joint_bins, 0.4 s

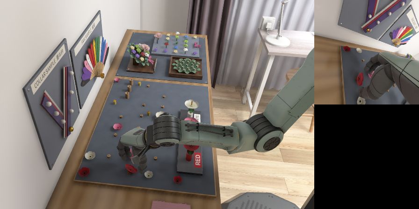R joints -48 23 90 -34 -95 58, 555 369 64, 0 0 -100, 95 -31 0, 58, tips 19 18 149, 31 95 149, 8 94 149, -13 48 80. Torso joints 619. Base. Camera 205 868 809, 37 -68 -63, -86 -50 4

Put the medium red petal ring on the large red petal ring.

128 131 118 128 133 133 129 128 128 128 128 128 128 128 128 128 128 128 128 128 128 128 128
